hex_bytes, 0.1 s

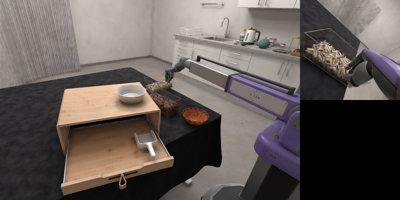R 164 507 1296, -9 99 11, -62 -14 77, 5, tips 15 36 122, 21 59 122, 4 53 123, -13 53 120, -28 56 107. Camera 594, 2 47 88, 100 -4 0

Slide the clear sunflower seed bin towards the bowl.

80D7EB7F48007FC825FF480180E8008007EC7FD800800800800800800800800800
